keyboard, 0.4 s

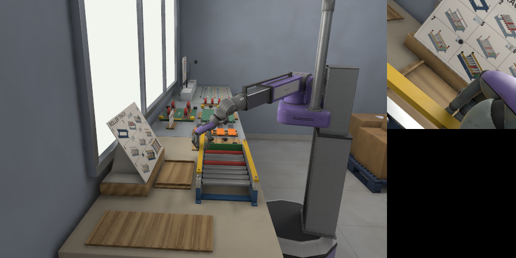R 44 492 1294, -4 100 -7, -100 -4 -4, 15, tips 16 34 121, 21 65 123, 4 64 122, -13 62 120, -27 63 108. Base. Camera 633, 0 29 96, 100 -1 0

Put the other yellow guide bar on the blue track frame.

> f10 q1 x14
